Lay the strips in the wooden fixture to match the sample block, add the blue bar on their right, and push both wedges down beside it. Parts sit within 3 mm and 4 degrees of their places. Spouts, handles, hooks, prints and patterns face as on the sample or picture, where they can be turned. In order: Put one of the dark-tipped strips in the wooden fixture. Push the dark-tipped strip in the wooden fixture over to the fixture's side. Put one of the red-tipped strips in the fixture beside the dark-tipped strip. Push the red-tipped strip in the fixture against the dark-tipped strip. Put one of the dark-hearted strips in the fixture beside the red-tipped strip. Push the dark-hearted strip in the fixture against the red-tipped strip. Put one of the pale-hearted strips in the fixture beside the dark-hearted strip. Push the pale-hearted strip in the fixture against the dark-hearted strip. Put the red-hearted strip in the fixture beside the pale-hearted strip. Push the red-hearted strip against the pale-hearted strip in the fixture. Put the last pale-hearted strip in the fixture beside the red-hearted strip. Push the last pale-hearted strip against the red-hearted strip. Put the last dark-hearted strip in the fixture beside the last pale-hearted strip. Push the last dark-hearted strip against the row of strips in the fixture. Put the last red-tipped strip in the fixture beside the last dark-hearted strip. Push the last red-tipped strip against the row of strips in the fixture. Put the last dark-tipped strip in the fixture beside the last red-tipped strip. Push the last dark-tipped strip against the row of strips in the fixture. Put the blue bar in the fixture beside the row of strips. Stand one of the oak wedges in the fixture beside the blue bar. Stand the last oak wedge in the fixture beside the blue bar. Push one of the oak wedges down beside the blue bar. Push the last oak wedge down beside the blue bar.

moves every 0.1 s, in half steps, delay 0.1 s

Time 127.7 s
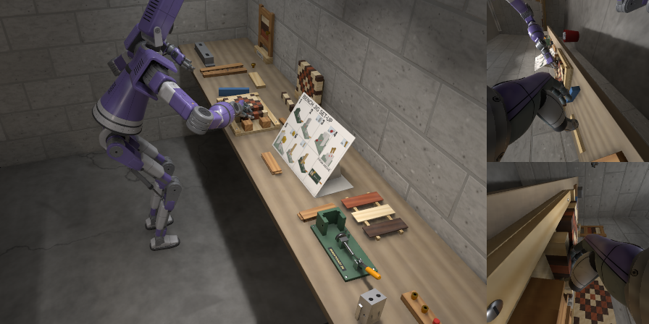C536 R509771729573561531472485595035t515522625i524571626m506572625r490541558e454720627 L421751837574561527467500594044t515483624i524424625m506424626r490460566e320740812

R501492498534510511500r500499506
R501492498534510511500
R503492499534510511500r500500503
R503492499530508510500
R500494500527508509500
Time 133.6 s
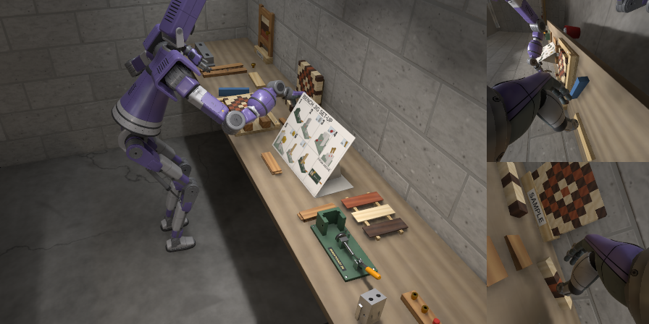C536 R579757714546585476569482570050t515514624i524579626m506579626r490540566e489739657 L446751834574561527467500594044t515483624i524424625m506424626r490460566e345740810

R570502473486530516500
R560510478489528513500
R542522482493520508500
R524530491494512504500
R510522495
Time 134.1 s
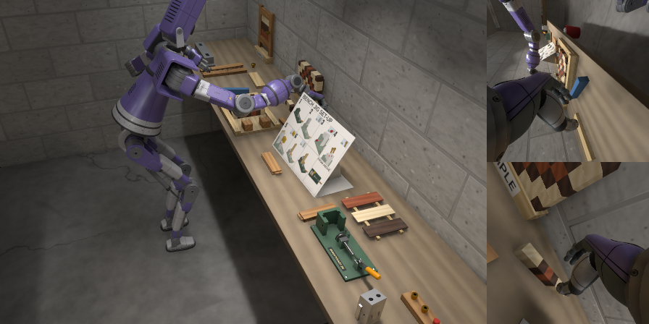C536 R595759707526587458586499551050t515514624i524579626m506579626r490540566e499727675 L446751834574562527467500594044t515483624i524424625m506424626r490460566e345740810

hold
hold
hold
R502516501t500505500i500494499m500495499
R504530501m500495499
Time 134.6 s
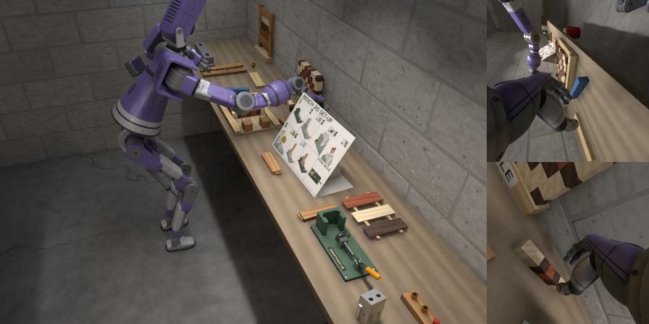C536 R596762706525586456587500549050t515514624i524579626m506579625r490540566e499727677 L446751834574561527467500594044t515483624i524424625m506424626r490460566e345740810

R502540501t500505500i500494500m500495500
R503540499t500504500i500496500m500496500
R501538498t500504500i500496500m500496500
R500530500i500495500m500495500
R500522500t500504500i500495500m500496500
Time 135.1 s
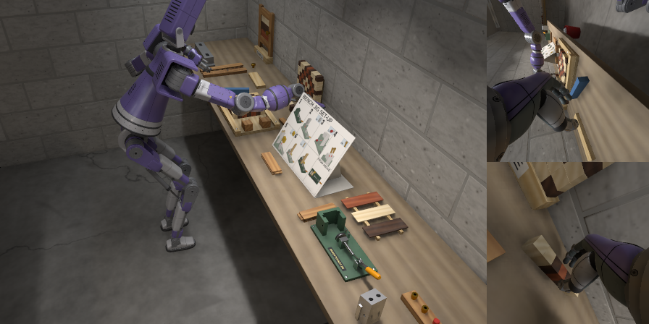C536 R596772706525586456587500549035t515521624i524571625m506571625r490540566e498729679 L446751834574561527467500594044t515483624i524424625m506424626r490460566e345740810

R500514500t500504500i500495500m500496500
Rt499504500i500495500m500496500
Rt499504500i500495500m500496500
Rt500504500i500495500m500496500
R500500500t500499500i500500499m500496500
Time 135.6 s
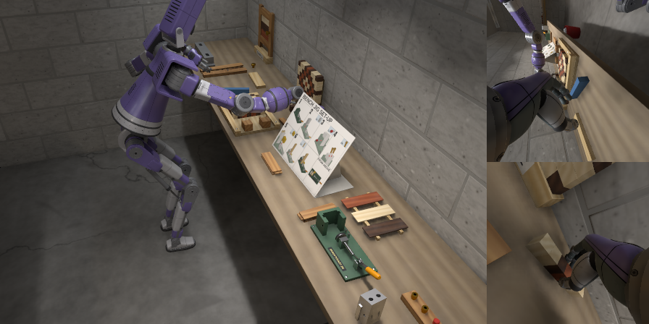C536 R596775706525586456587500549024t515525624i524564626m506565625r490540566e498730680 L446751834574561527467500594044t515483624i524424625m506424626r490460566e345740810

Ri500501500m500496501
Rt500504499i499497499m501500500
Rt501510498i499494499m500499499r500501499
Rt501515497i499492498m500497497r500500497
Rt501515496m499494497
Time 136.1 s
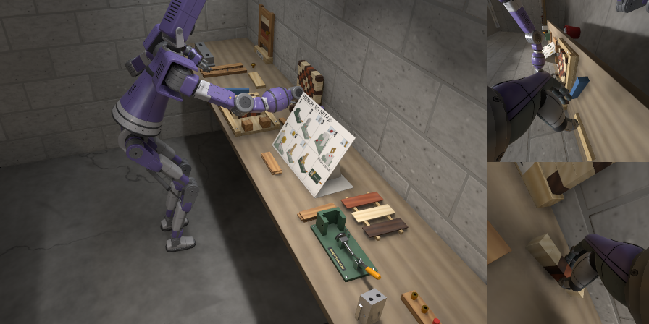C536 R596775706525586456587500549023t515526624i524563625m506564625r490540566e498730680 L446751834574561527467500594044t515483624i524424625m506424626r490460566e345740810

Rt501514497i499492498r500500497
Rr500500497
Rt502513497r500500497
Rr500500497
R500498500
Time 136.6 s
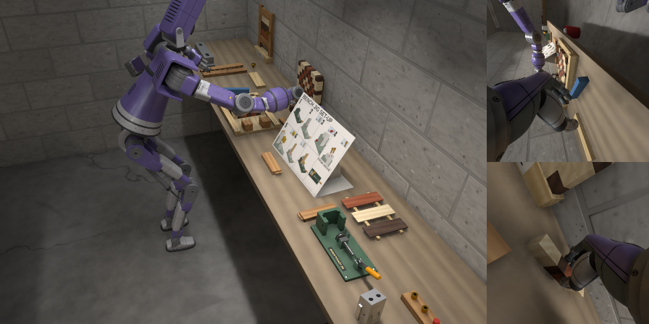C536 R596775706525586456587500549022t515526624i524562626m506563625r490540561e498730680 L446751834574561527467500594044t515483624i524424625m506424626r490460566e345740810

R500482500m500495498r500501497
R500462500
R500438500
R495422503500498500500r500501498
R477414505500490500500
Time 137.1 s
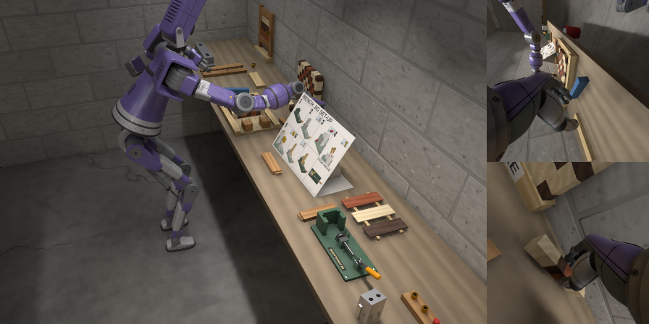C536 R596766706525587457587500549022t515526624i524562626m506563625r490541557e499728679 L446751834574561527467500594044t515483624i524424625m506424626r490460566e345740810

R458422507501480503500e497500446
R440442510501472503500r500501499
R427462511499468502500
R420478513499464502500
R418486513501462503500
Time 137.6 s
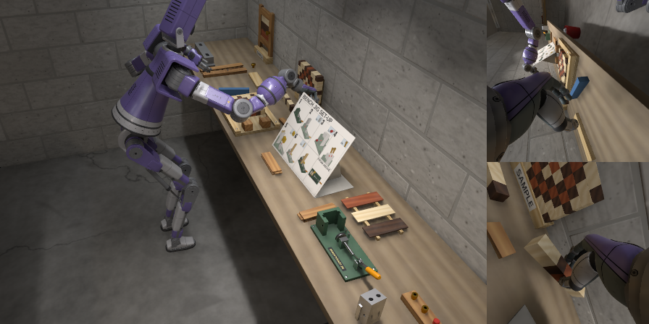C536 R583750709533587463574500567022t515526624i524562626m506563625r490543555e497730666 L446751834574561526467500594044t515483624i524424625m506424626r490460566e345740810

R418492513501462504500
R417494515501462504500
R417496515501462504500
R418496513501464503500
R418498513501464503500
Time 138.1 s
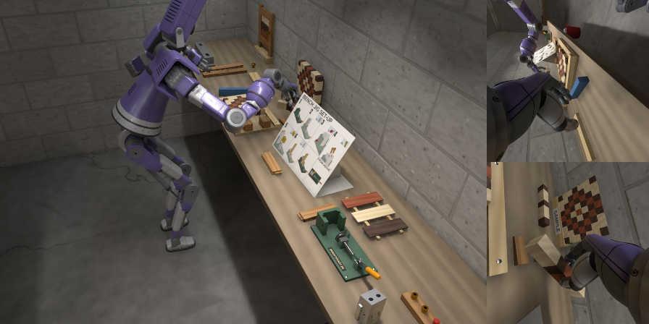C536 R562747712542587476547501588022t515526624i524562626m506563625r490543555e490734651 L446751834574561526467500594044t515483624i524424625m506424626r490460566e345740810

R420500513501462504500
R420502513501462504500
R417506515501462503500
R419508515501462503500
R422508514501462504500
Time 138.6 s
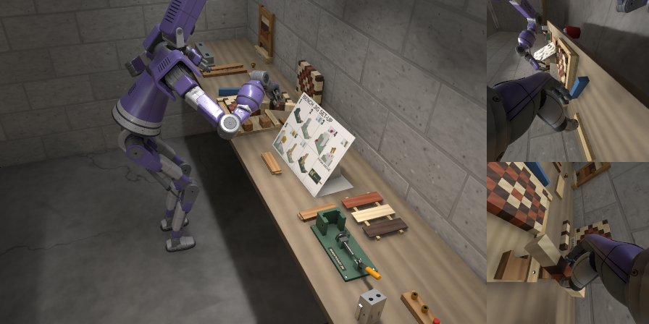C536 R541748716547588492516501599022t515526624i524562626m506563625r490543555e483735640 L446751834574561526467500594044t515483624i524424625m506424626r490460566e345740810

R420510513501462504500
R420512513501462503500
R422512512501464503500
R426518513501466503500
R439536511501472503500
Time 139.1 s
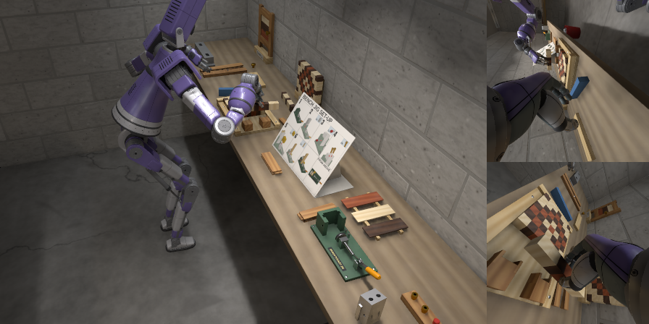C536 R520750720545589508482500598022t515526624i524562626m506563625r490543555e478735633 L446751834574561527467500594044t515483624i524424625m506424626r490460566e345740810

R455554508499478502500
R473556504499486502500
R491542503
R497524501
hold
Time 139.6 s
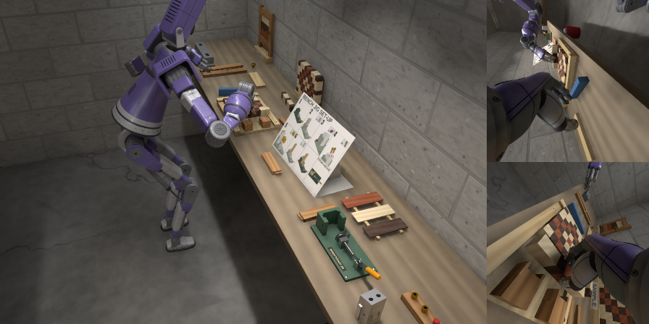C536 R511762722542589514468500595022t515526624i524562626m506563625r490543555e472738629 L446751834574561527467500594044t515483624i524424625m506424626r490460566e345740810

hold
hold
R501508503499500504500
R501516504498502506500
R501520503498502506500
R502520501
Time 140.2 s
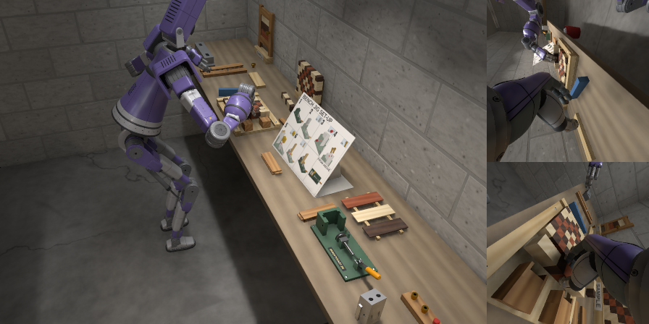C536 R511765723540591513469500595022t515526624i524562626m506563625r490543555e472739630 L446751834574562527467500594044t515483624i524424625m506424626r490460566e345740810

R502518501501500498500
R500514500501500496500
R498512499502500494500
R498510499502500494500
R498510499502500494500
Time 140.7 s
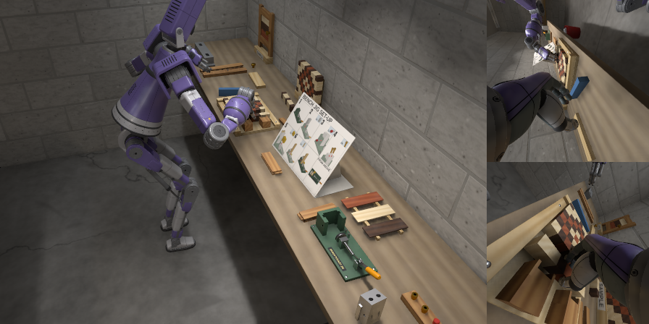C536 R512769723542590513469500595022t515526624i524562626m506563625r490543555e470741630 L446751834574561527467500594044t515483624i524424625m506424626r490460566e345740810

R496508499502500494500
hold
hold
hold
R500502500t501507499i499496499m500498500
R500504500t501500500i500499500m500499500
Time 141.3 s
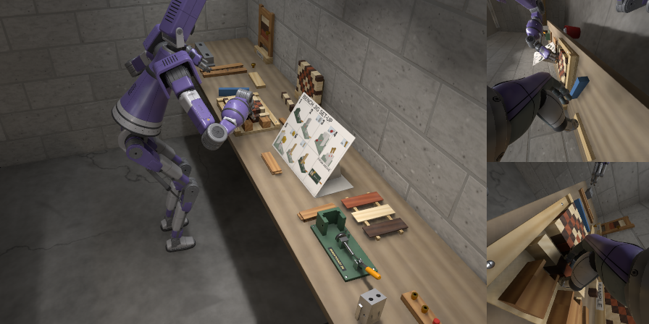C536 R511770723545588515469500595022t515526624i524562626m506563625r490543555e468741629 L446751834574561527467500594044t515483624i524424625m506424626r490460566e345740810

R499504502t500499500i500501500m500501500
R499504502502500501500t500499500i500502500m500502500
R500502500507496504500t500499500i500503500m500503500
R501498496514494509500t500498500i500503500m500503500
R500496494522492511500t500493500i500510500m500509500r500499504
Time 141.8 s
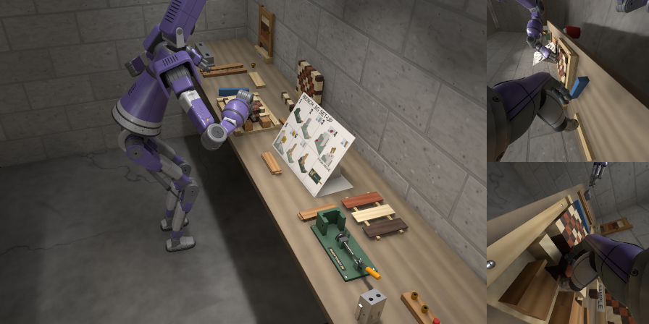C536 R511771723543589518468496595027t515524625i524565626m506566625r490543555e468741628 L446751834574561527467500594044t515483624i524424625m506424626r490460566e345740810

R500494494527490513500t500493500i500511500m500510500r500499505
R500494494530488516500t500495500r500499505
R503494492532488517500r500499506
R503496492532488517500r500499505
R502496494530488516500r500499504
